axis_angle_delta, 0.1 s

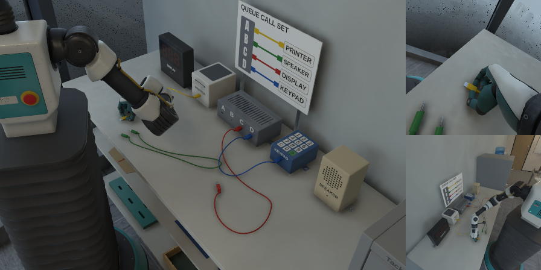R 325 -266 -4, -15 23 -96, 84 55 0, 4, tips 18 33 106, 18 59 108, 6 43 66, -10 40 59, -21 39 53. Base. Camera -1116 -325 1119, 74 -14 -65, -18 -98 0

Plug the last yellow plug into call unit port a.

position: -0.3 -0.6 2.5; rotation: -0.54 -0.21 0.81 4.9; gripper: 0.0; thumb: 0.0 0.7 -0.3; index: 0.1 -0.8 -0.4; middle: 0.0 0.0 -0.3; ring: 0.0 0.1 -0.2; little: 0.0 0.0 -0.1
base: 0.0 0.0 0.0
